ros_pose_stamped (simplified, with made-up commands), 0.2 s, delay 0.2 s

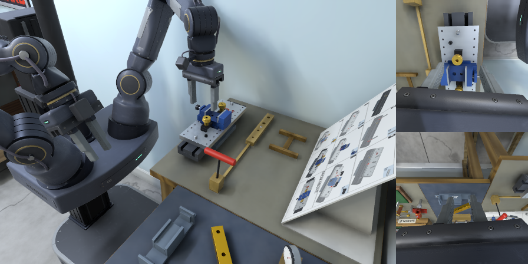R 315 -172 160, 49 5 -87, -11 99 0, 30. L 388 148 147, 8 -3 -100, -99 12 -8, 67. Base. Camera 729 -432 547, -42 68 -60, 84 54 2
right_pose: {position: {x: 0.3153, y: -0.1719, z: 0.1595}, orientation: {x: -0.054, y: 0.965, z: 0.013, w: 0.255}}
right_gripper: {position: 0.0302}
left_pose: {position: {x: 0.3883, y: 0.1484, z: 0.1471}, orientation: {x: -0.662, y: 0.748, z: -0.037, w: 0.022}}
left_gripper: {position: 0.0670}
base: {forward: 0.0000, left: 0.0000, turn_left: 0.000}

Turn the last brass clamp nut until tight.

right_pose: {position: {x: 0.3140, y: -0.1723, z: 0.1599}, orientation: {x: -0.054, y: 0.965, z: 0.013, w: 0.256}}
left_pose: {position: {x: 0.3488, y: 0.1541, z: 0.1915}, orientation: {x: -0.659, y: 0.741, z: -0.104, w: 0.083}}
left_gripper: {position: 0.0931}
base: {forward: 0.0000, left: 0.0001, turn_left: 0.000}
